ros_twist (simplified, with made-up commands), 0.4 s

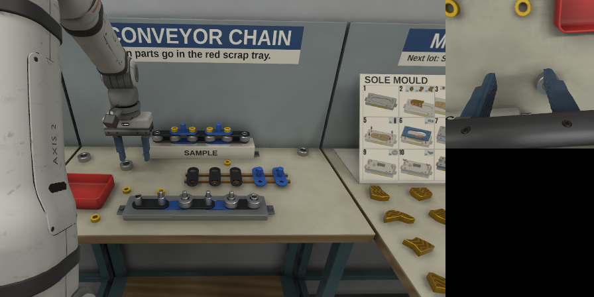R 561 47 65, 2 -1 -100, -2 100 -1, 54. Camera -73 -183 457, 87 -1 -50, 0 -100 2

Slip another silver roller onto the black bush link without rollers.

twist: {linear: {x: 0.083, y: 0.091, z: -0.044}, angular: {x: -0.01, y: 0.05, z: 0.00}}
gripper: {position: 0.054}
